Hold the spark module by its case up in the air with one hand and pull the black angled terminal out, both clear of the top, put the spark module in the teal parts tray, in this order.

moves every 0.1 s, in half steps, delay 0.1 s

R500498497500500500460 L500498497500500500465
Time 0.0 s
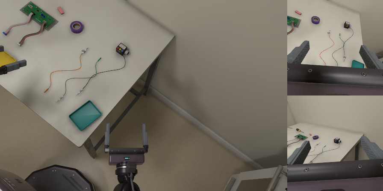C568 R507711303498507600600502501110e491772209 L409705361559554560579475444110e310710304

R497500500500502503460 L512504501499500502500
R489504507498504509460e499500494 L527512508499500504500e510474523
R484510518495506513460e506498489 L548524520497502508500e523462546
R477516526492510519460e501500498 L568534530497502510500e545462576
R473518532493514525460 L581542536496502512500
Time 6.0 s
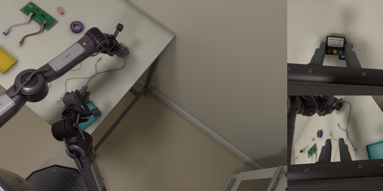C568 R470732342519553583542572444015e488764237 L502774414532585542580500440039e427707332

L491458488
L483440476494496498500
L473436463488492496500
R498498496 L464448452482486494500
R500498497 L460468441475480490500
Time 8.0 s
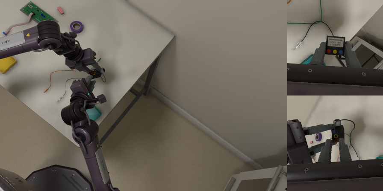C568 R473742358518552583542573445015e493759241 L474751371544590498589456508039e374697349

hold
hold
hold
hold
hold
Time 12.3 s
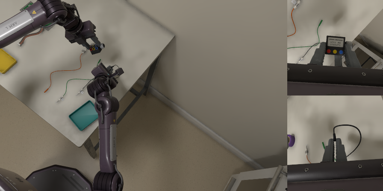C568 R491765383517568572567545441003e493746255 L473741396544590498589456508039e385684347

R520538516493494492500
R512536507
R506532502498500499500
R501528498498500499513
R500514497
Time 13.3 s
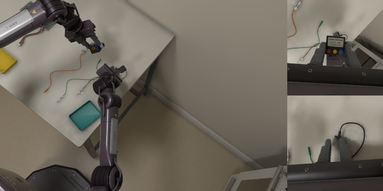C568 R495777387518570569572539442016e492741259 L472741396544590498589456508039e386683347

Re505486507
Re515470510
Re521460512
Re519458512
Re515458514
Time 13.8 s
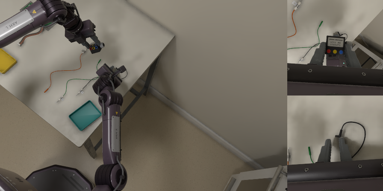C568 R495777387518570569572538442016e495736260 L472741396544590498589456508039e386683347

Re512456514
Re509454515
Re505454514
Re499458514
Re496460515
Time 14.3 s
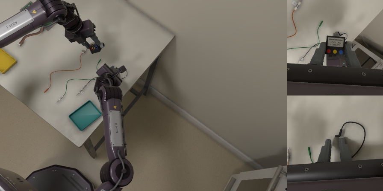C568 R495777387518570569572539442016e500725263 L472741397544590498589456508039e386683347

Re495454516
Re493454515
R501496496e490458513
R499490492e494468508
R496474482e511478496
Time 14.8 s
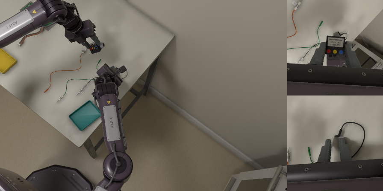C568 R495777387518570569572539442016e500713266 L472741397544590498589456508039e386684347

R495466468e527482485
R496458456e539478477
R498460440 L497498488502502501500
R502462420 L495502473506504502500
R501466404 L494506452513506505500
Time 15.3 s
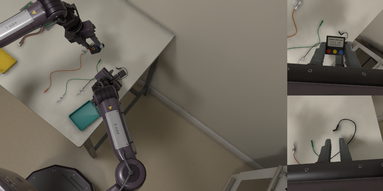C568 R494768376518570569572539442016e510707260 L472741395544590498590456507039e385683347

R503466398 L489508430521510509500
R503466398 L485510415524512511500
R503466398 L486514408524514511500
R503466398 L487514406526514513500
R505466400e536482432 L486514408527514514500e496474492
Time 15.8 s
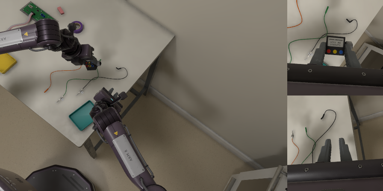C568 R495758348518570569572539442016e527703242 L469745375536592513593465489039e374684347

R505466400e532480431 L487514406527514514500e506464489
R505466397e527482430 L486514405527516511500e519464489
R503466398 L486514405526516513500e535448482
R502466400 L487512406527514514500e554436474
R504468401498500499533 L487514406527514514500e570430463
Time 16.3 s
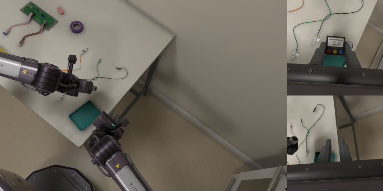C568 R497749321518570569572539442016e536698222 L466749350528590533594482469039e375674344

R506468405 L488516409526514513500e581430452
R503474418 L488524422523512510500e586438445
R500480442 L490538444517508508500e580468456
R499488466 L493546467509504505500e566498478
R499494489 L495544486503502502500
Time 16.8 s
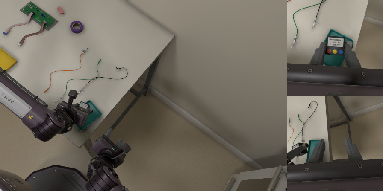C568 R498743300518570569572539442049e538694203 L464757329523584549591499458039e396658332

L497530498
hold
L497500498
hold
hold
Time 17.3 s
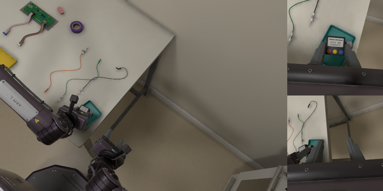C568 R498742300518570569572538442049e538694201 L464762329523584549590500457039e402660332

hold
hold
R496500502 L496500502
hold
hold
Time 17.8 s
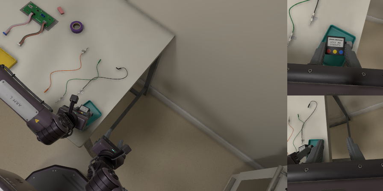C568 R498743300518570569572538442049e538694201 L464762329523584549590500457039e402660332

hold
L497516500
L495532503503502500500
L495540506
L495538503
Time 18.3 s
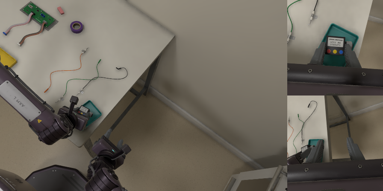C568 R498743300518570569572538442049e538694201 L463767330523584550590501457039e404662333

L495532503
L497522500501500498512
L497512498
hold
hold
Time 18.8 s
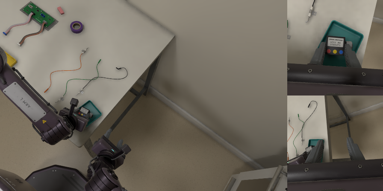C568 R498742300518570569572538442049e538694202 L463773330524583551590500457039e407666334

hold
L497500500
hold
hold
hold
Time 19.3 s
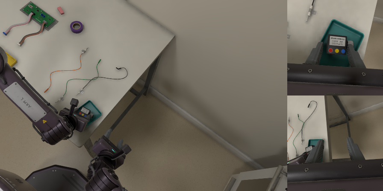C568 R498743300518570569572538442049e538694201 L463773330524583550590500457051e407667334

hold
L493482489
L487462477e490472487
L483440474
L479424471500500500529e465452480
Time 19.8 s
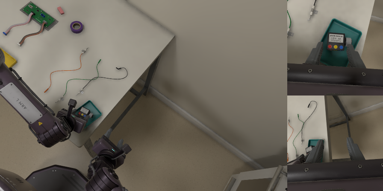C568 R498743300518570569572538442049e538694201 L461768327524583550590500456051e406664333

L477410477e448432466
L478408486e438436466
L483426489e444458477
L488450493e462472480
L494474498e481484485
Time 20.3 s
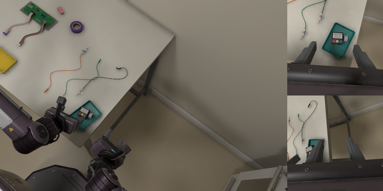C568 R498743300518570569572538442049e538694201 L456747322524583550590500457080e393649325

hold
hold
hold
hold
hold
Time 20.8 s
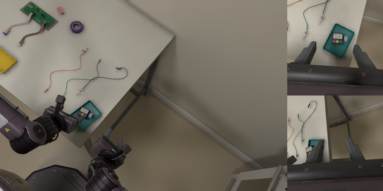C568 R498743300518570569572538442049e538694201 L456745322524583550590500457080e390647323

hold
hold
hold
hold
hold
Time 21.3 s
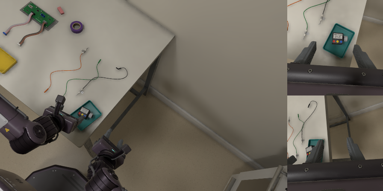C568 R498743300518570569572538442049e538694202 L456745322524583550590500457080e390647323

done
